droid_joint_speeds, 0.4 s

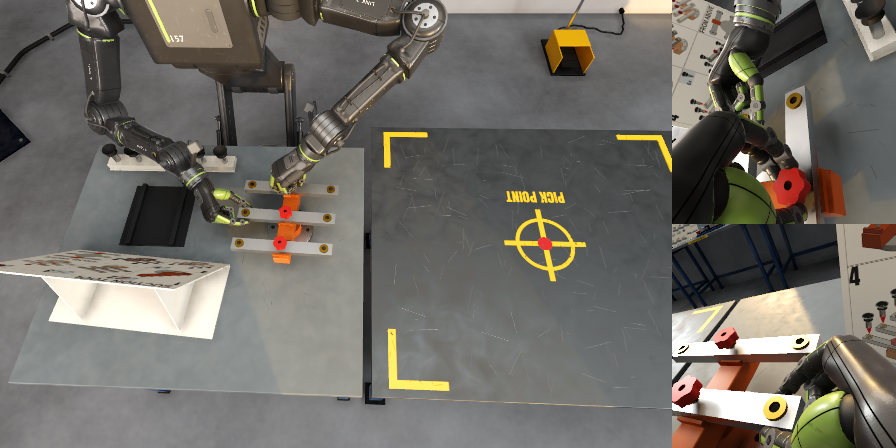R joints 22 20 -57 104 10 -37 90, 431 107 81, 2 84 -54, 100 -3 -1, 13, tips 16 26 124, 17 65 125, 6 45 63, -10 43 56, -22 42 51. L joints 87 75 -113 122 97 -36 -36, 352 221 104, 1 0 -100, -31 95 0, 25, tips 15 -26 124, 24 -67 126, 6 -65 125, -10 -40 63, -21 -40 58. Torso joints 414. Base. Camera 897 385 965, -45 -4 -89, -5 100 -3

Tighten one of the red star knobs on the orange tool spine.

[0.00, 0.00, 0.00, 0.00, 0.00, 0.00, 0.00, 1.00, 0.000, 0.000, 0.000, 0.000, 0.000, 0.000, 0.000, 0.000, 0.000, 0.000, 0.000, 0.000, 0.000, 0.000, 0.000, -0.07, -0.48, 0.20, -0.58, 0.91, -0.98, -1.90, 0.90, -0.003, 0.020, 0.007, 0.002, -0.005, 0.002, 0.000, -0.006, 0.004, 0.000, 0.000, -0.005, -0.001, 0.000, -0.004, 0.002, 0.000, 0.000, 0.000]
